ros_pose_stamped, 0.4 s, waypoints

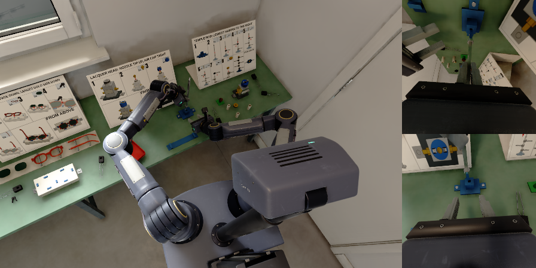R 559 -64 806, 75 18 -64, 24 -97 0, 45. L 642 -38 882, 15 -62 -77, 97 24 0, 7. Base. Camera -48 218 1949, 40 -23 -89, -29 -95 11
right_pose: {position: {x: 0.5594, y: -0.0645, z: 0.8057}, orientation: {x: -0.900, y: -0.107, z: -0.420, w: 0.051}}
right_gripper: {position: 0.0449}
left_pose: {position: {x: 0.6422, y: -0.0384, z: 0.8821}, orientation: {x: 0.580, y: 0.740, z: -0.210, w: 0.269}}
left_gripper: {position: 0.0072}
base: {forward: 0.0000, left: 0.0000, turn_left: 0.000}

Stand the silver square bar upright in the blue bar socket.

left_pose: {position: {x: 0.6421, y: -0.0364, z: 0.8783}, orientation: {x: 0.575, y: 0.729, z: -0.230, w: 0.292}}
left_gripper: {position: 0.0000}
base: {forward: 0.0001, left: 0.0007, turn_left: -0.001}
